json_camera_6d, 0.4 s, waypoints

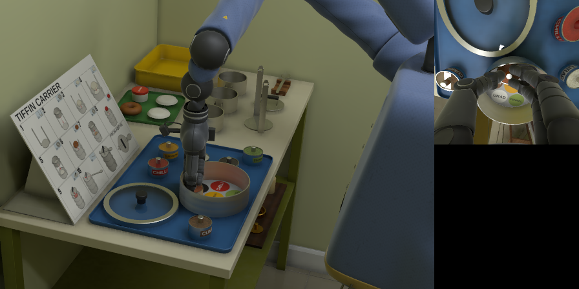R -62 92 1819, -6 88 47, 6 -47 88, 6, tips 0 -14 175, 15 14 177, -15 14 177. Camera 1011, 6 -88 -47
{"arm": {"position": [-0.062, 0.092, 1.819], "rotation": [-0.997, -0.078, 0.021, 0.056, -0.472, 0.880], "gripper": 0.006, "thumb": [0.000, -0.014, 0.175], "index": [0.015, 0.014, 0.177], "middle": [-0.015, 0.014, 0.177]}}

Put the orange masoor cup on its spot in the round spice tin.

{"arm": {"position": [-0.060, 0.067, 1.809], "rotation": [-0.997, -0.077, 0.022, 0.056, -0.474, 0.879], "gripper": 0.017, "thumb": [0.000, -0.020, 0.178], "index": [0.015, 0.018, 0.178], "middle": [-0.015, 0.018, 0.178]}}
